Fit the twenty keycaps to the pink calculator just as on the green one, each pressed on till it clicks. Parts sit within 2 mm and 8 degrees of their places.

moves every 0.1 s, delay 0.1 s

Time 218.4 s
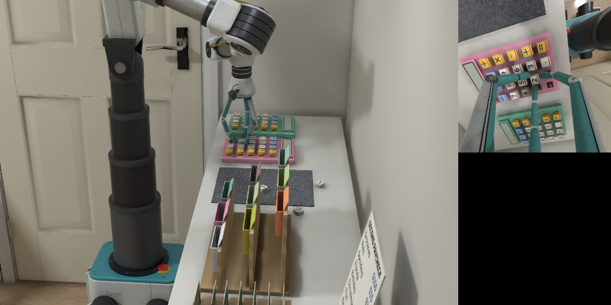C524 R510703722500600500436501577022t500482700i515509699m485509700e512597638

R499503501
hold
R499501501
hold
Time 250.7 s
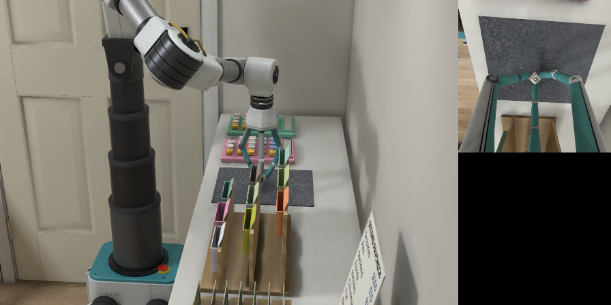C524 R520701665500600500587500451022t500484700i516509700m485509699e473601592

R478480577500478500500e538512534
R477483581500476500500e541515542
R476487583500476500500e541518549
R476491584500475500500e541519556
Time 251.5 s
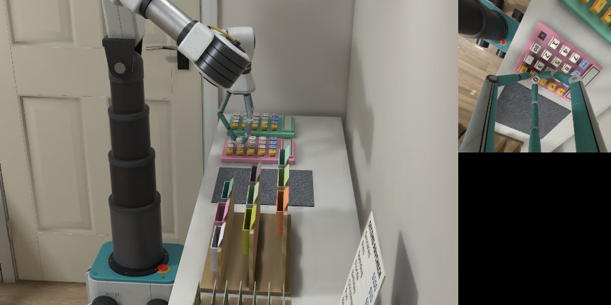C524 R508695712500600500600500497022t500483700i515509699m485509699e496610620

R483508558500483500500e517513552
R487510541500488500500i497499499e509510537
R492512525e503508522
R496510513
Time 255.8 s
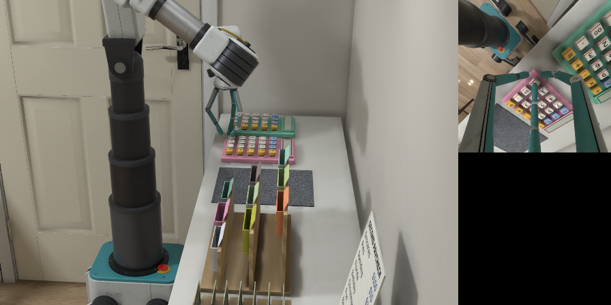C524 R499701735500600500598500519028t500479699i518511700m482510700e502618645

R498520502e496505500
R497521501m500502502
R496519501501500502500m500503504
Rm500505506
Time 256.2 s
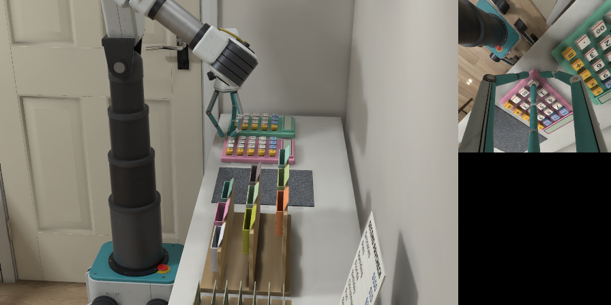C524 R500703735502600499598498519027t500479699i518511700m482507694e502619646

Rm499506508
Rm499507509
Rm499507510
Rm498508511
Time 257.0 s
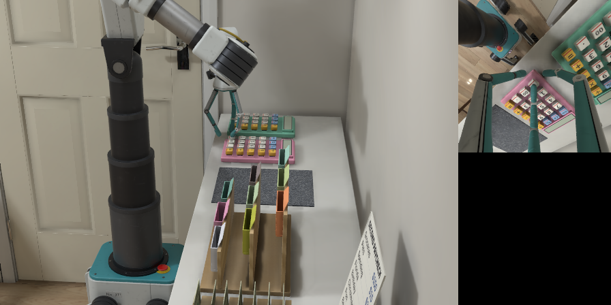C524 R499702736502600499598499518047t500466700i528516700m479511700e502619647

R500470499501513501500t500484500i515509500m463529502
R500461499501522501500t500488500i511507500m476515497e502494491
R499460500501529501500m499496497e501497494
R498466500500532500500m510489498e499500496
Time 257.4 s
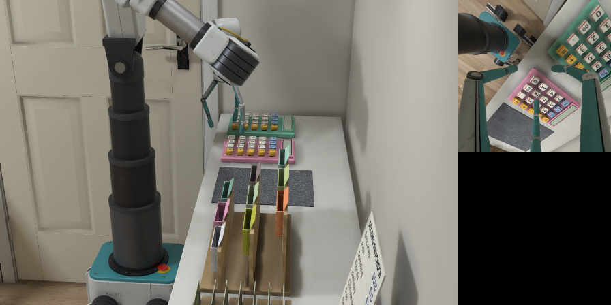C524 R499692735500600500600500499098t500449700i543526700m445536701e503618644

R499477501500528500500i501500500m510490499
R499489501500521500500m505495499
R499497501500514500500
R499499501
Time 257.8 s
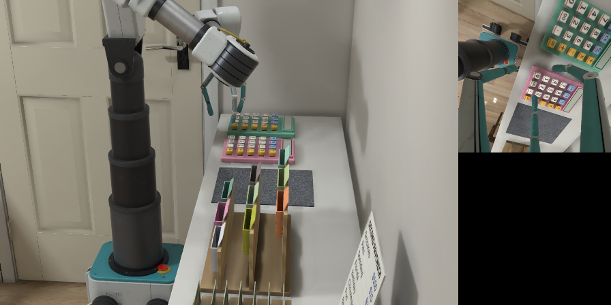C524 R499687735500600500597500475090t500449700i544526700m455526700e502618644

hold
R499498501
hold
hold
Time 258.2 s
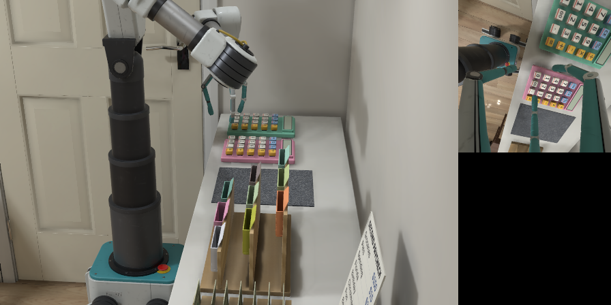C524 R499687735500600500596500471089t500449700i544525700m456526699e501619644

hold
hold
hold
hold
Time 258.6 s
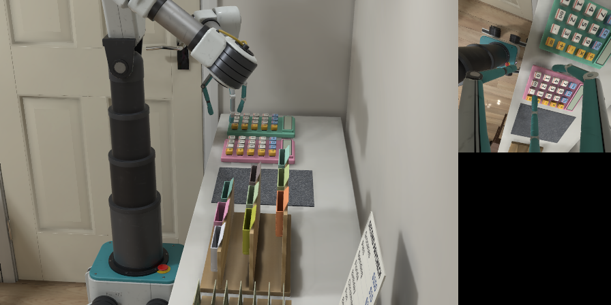C524 R499686735500600500596500471089t500449700i544525700m456526699e501619644

hold
hold
hold
hold
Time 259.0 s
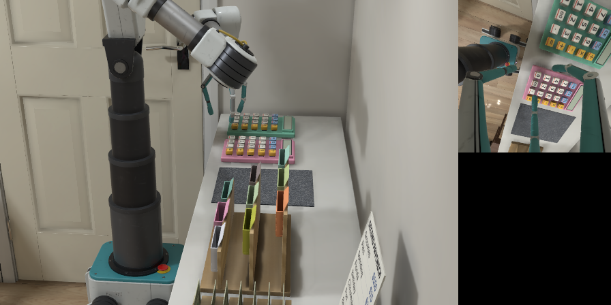C524 R499686735500600500596500471089t500449700i544525700m456526699e501619644

done
